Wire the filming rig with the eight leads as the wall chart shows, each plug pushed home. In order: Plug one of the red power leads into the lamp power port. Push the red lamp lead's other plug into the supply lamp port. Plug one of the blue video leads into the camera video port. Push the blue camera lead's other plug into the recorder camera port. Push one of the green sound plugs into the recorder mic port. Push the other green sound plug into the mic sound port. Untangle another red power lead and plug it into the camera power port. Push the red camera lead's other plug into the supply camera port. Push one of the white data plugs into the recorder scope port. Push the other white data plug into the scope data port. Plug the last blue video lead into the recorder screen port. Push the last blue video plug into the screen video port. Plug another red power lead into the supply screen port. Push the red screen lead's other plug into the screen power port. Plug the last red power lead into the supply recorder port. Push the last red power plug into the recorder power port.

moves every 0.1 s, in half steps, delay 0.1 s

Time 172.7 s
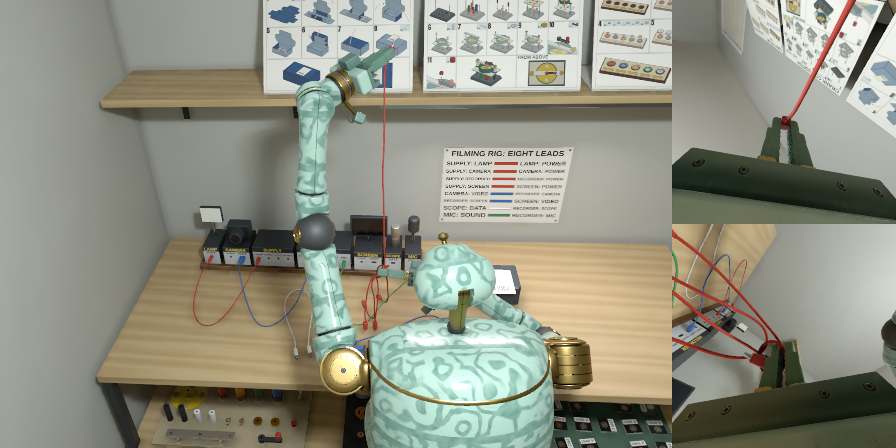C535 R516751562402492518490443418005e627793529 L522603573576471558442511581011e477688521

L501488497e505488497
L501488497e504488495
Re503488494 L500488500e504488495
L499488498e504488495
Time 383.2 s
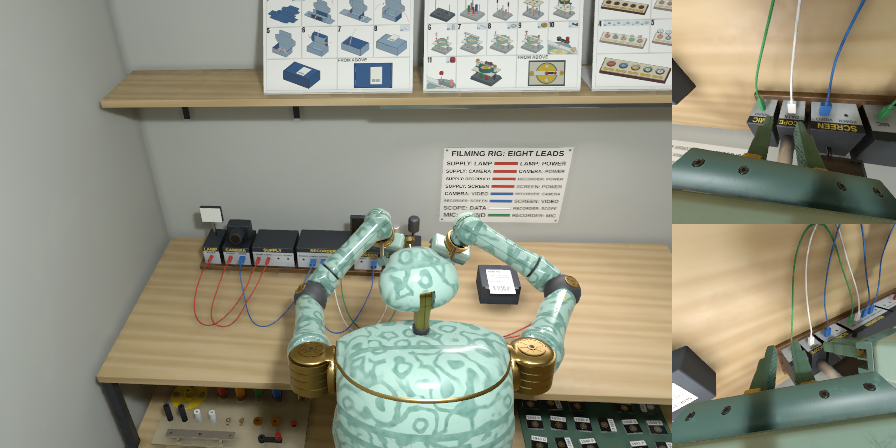C535 R558775593461586533410458505021e635756539 L530784618524587543409505540030e468766551

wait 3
L499498498
hold
hold
L497498499
hold
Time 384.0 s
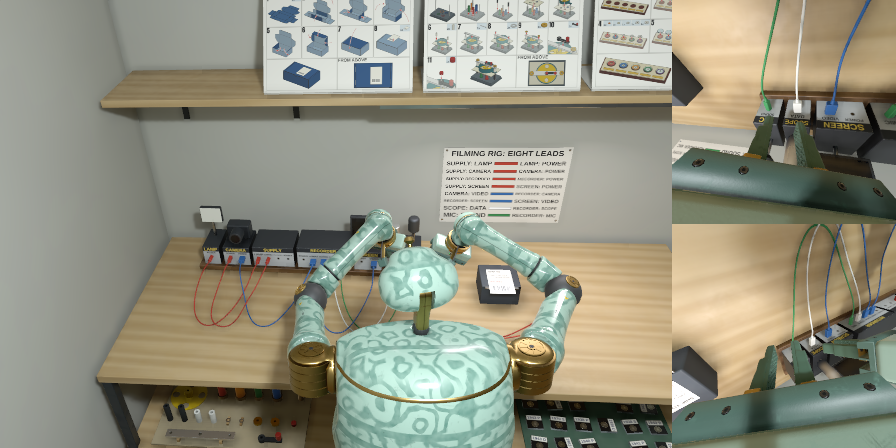C535 R558775593461586533409458505021e635756539 L532783618526586544410505542030e468766551

hold
hold
B499498496
B494491486
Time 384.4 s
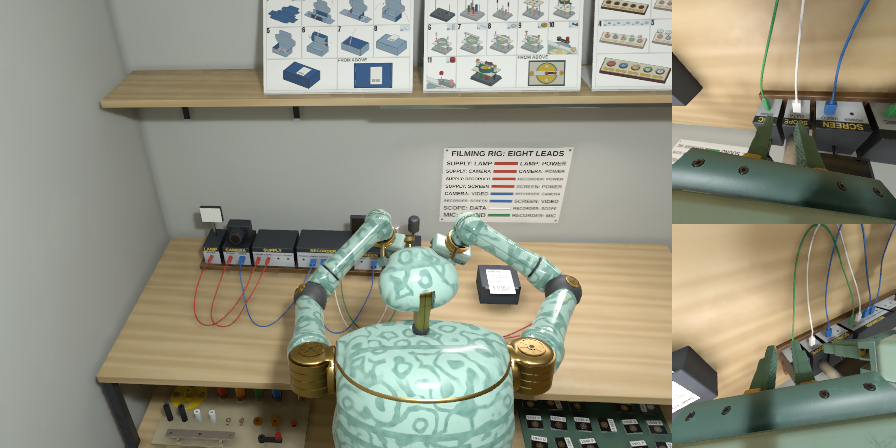C535 R558775593461586533409458505021e635756539 L531783618526586544410505542030e468766551

B487481473
L508496494500500500500 B481472459
B476465449
B473461443
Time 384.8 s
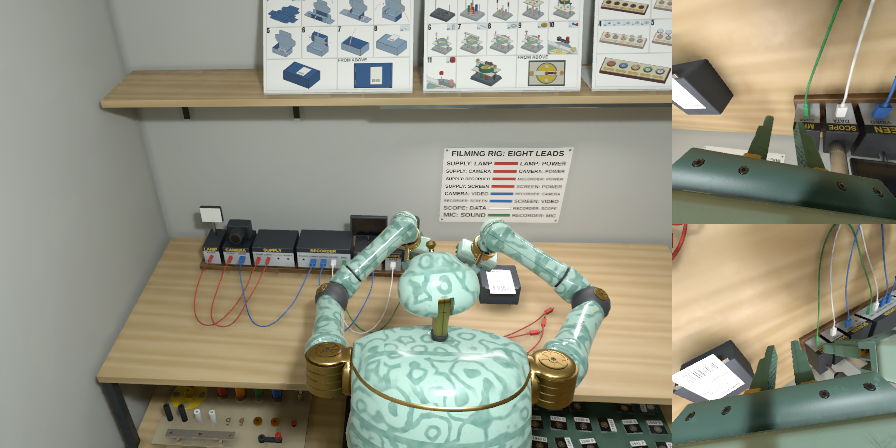C535 R581775584465586536410458513021e649756526 L556783611530586541414506551030e483766550

B471460440
B472461442
L499498498 B476466449
B481473460
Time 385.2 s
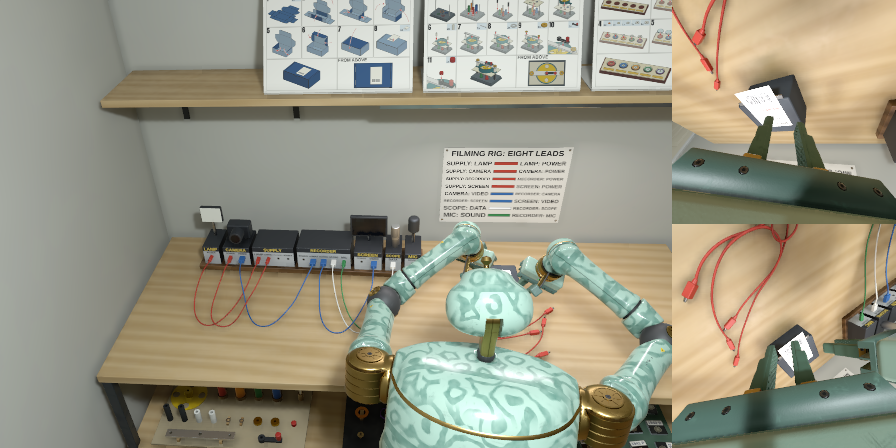C535 R620775561471586542414457528021e677756492 L600783592536586535424506564030e518766545

B487481472
B494490486
hold
hold
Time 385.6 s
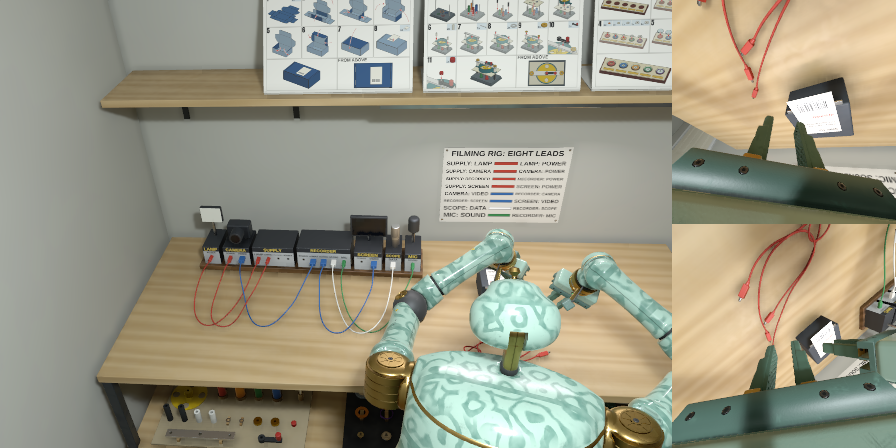C535 R634775550474586544416457534021e689756474 L617783582538586533428505569030e535766540

hold
hold
R501498497
hold
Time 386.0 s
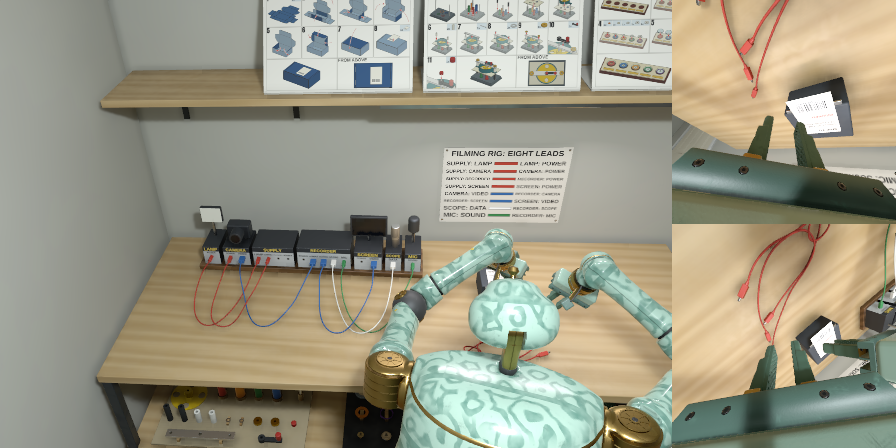C535 R634775551474586544416458534021e689756474 L617783582539586533428506569030e535766540

hold
hold
L512506498503506496500
L530516497505512493500
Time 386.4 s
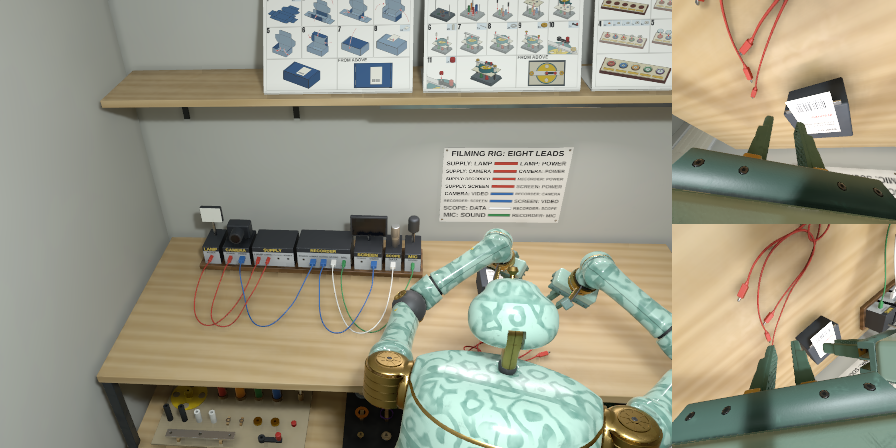C535 R634775551474586544416458534021e689756474 L617783583539586533429506570030e535766540

L560524493512518489500
L586530488522522486500
L595542487524522485500
L587550492521516489500
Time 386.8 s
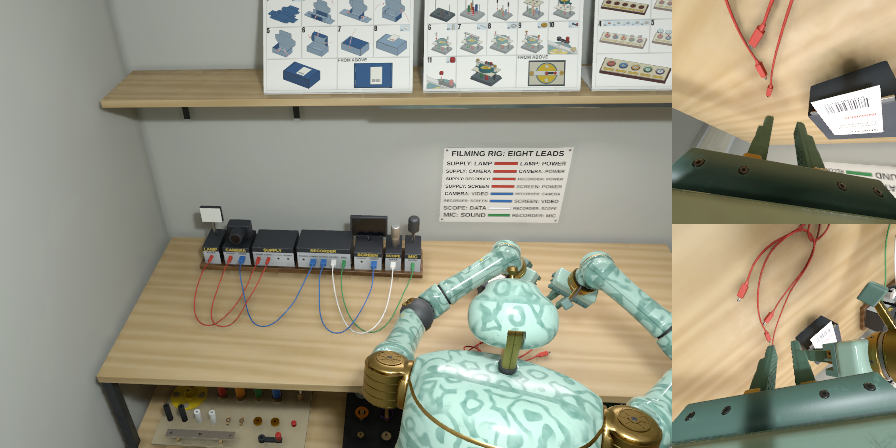C535 R634775551474586544416458534021e689756474 L631790581550579535440503580030e540771537

L566560501514508492500
L547562507507504496500
L527548508
L513530507
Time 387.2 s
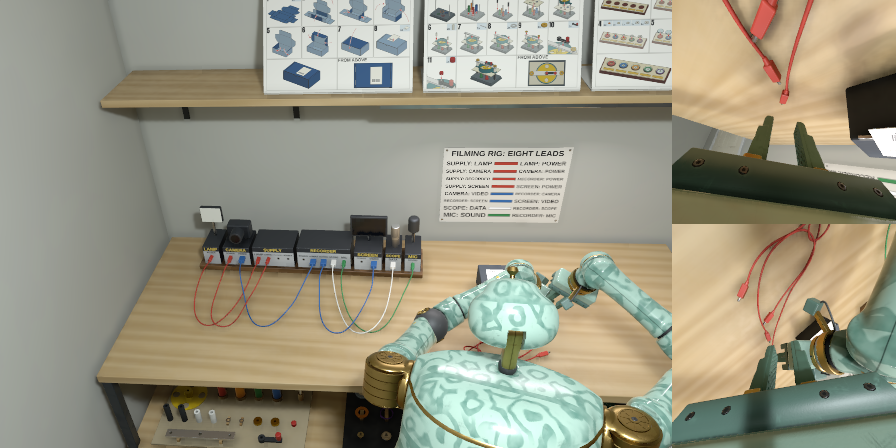C535 R634775551474586544416458534021e689756474 L644802582555574537445499583030e549776532

L504514503501500497500
hold
L500498500502500499500
hold
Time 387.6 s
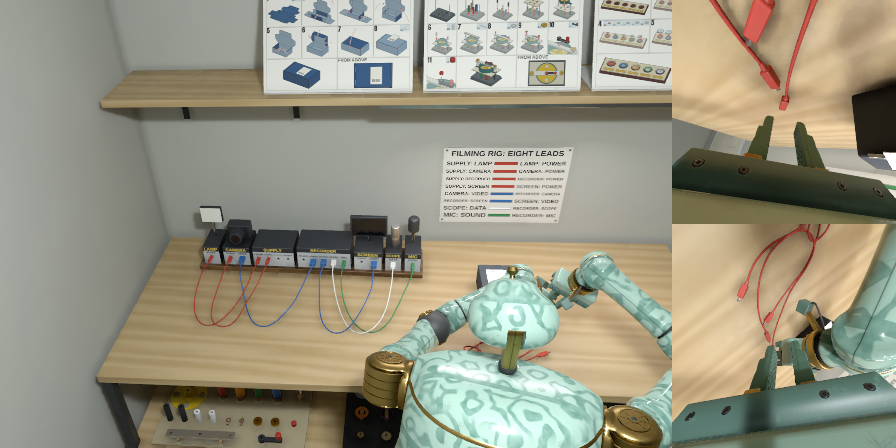C535 R634775551474586544416458534021e689756474 L645805583556574538445500583030e550777530

hold
hold
L499504498
L501512497
L505526497
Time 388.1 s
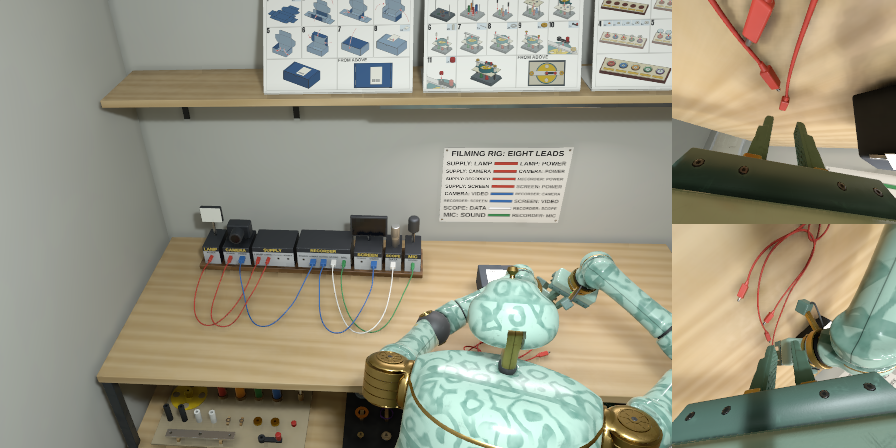C535 R634775551474586544416458534021e689756474 L645806583556573538445499583030e550777530

L509534500500502500500
L511534503
L513528507
L512518505
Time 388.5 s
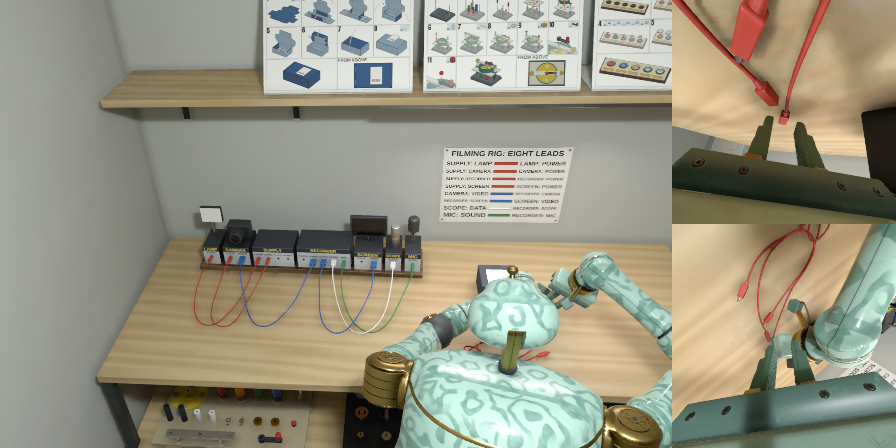C535 R634775551474586544416458534021e689756474 L647813583556574537446499584030e552779529

L506510503
L503502501
hold
hold
L500500500500500500470
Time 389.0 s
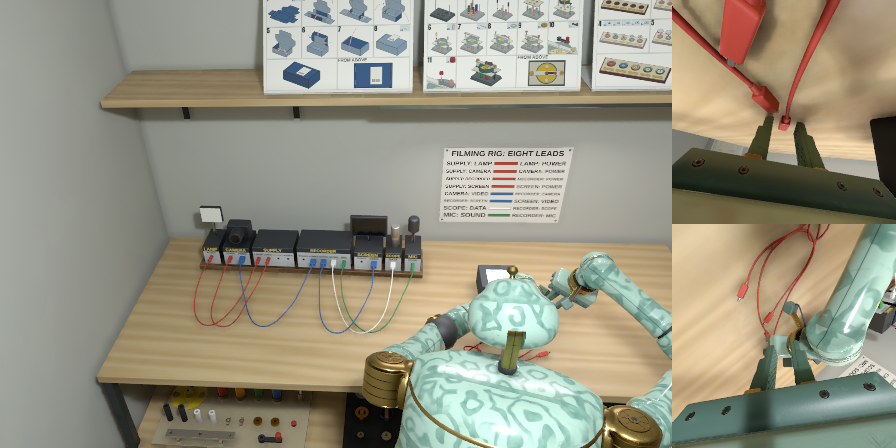C535 R634775551474586544416458534021e689756474 L648815584556574537446499584030e555778527

hold
hold
hold
hold
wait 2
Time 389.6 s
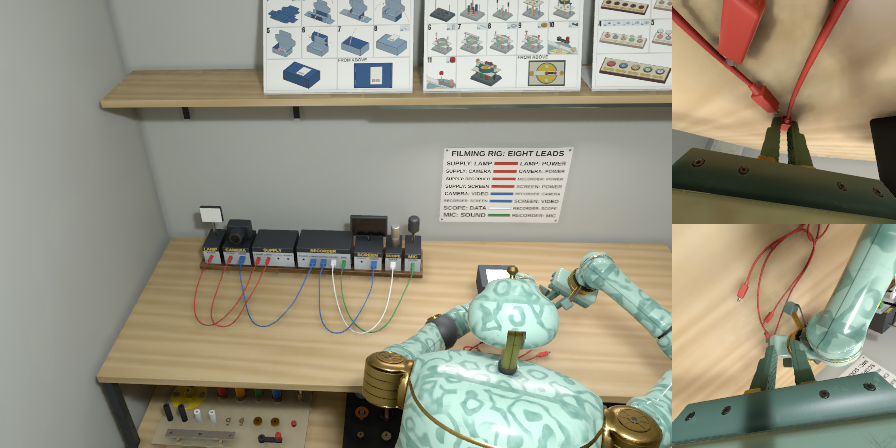C535 R634775551474586544416458534021e689756474 L648815584556574537446499584011e555778527

hold
R496498502497504504529 L494482497
R493496504495506507500 L483462489497498499500
R489494506493510508500 L450438475492496498500
